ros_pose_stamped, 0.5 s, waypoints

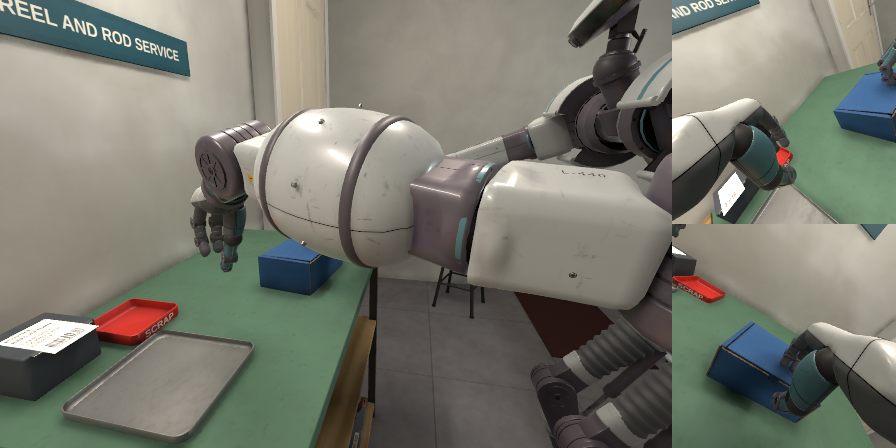R 738 13 918, 28 -5 -96, 95 -14 28, 50, tips 21 25 153, 30 95 154, 6 96 155. L 861 340 1000, 23 -18 -96, -77 57 -29, 37, tips 21 -28 154, 30 -85 155, 5 -86 154. Base. Camera 518 856 1211, 23 -94 -27, -97 -23 -1
right_pose: {position: {x: 0.7377, y: 0.0135, z: 0.9176}, orientation: {x: 0.750, y: 0.646, z: 0.091, w: 0.111}}
right_gripper: {position: 0.0498}
right_thumb: {thumb_x: 0.0209, thumb_y: 0.0253, thumb_z: 0.1533}
right_index: {index_x: 0.0302, index_y: 0.0945, index_z: 0.1537}
right_middle: {middle_x: 0.0056, middle_y: 0.0964, middle_z: 0.1546}
left_pose: {position: {x: 0.8615, y: 0.3396, z: 1.0000}, orientation: {x: -0.445, y: 0.884, z: -0.133, w: 0.061}}
left_gripper: {position: 0.0369}
left_thumb: {thumb_x: 0.0213, thumb_y: -0.0283, thumb_z: 0.1536}
left_index: {index_x: 0.0297, index_y: -0.0854, index_z: 0.1547}
left_middle: {middle_x: 0.0054, middle_y: -0.0857, middle_z: 0.1543}
base: {forward: 0.0000, left: 0.0000, turn_left: 0.000}

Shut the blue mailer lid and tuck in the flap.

right_pose: {position: {x: 0.7372, y: 0.0066, z: 0.9341}, orientation: {x: 0.749, y: 0.651, z: 0.081, w: 0.092}}
right_gripper: {position: 0.0483}
right_thumb: {thumb_x: 0.0209, thumb_y: 0.0245, thumb_z: 0.1532}
right_index: {index_x: 0.0302, index_y: 0.0916, index_z: 0.1546}
right_middle: {middle_x: 0.0055, middle_y: 0.0940, middle_z: 0.1548}
left_pose: {position: {x: 0.8897, y: 0.4013, z: 0.9913}, orientation: {x: -0.573, y: 0.795, z: -0.133, w: 0.152}}
left_gripper: {position: 0.0321}
left_thumb: {thumb_x: 0.0213, thumb_y: -0.0314, thumb_z: 0.1533}
left_index: {index_x: 0.0297, index_y: -0.0850, index_z: 0.1548}
left_middle: {middle_x: 0.0054, middle_y: -0.0844, middle_z: 0.1538}
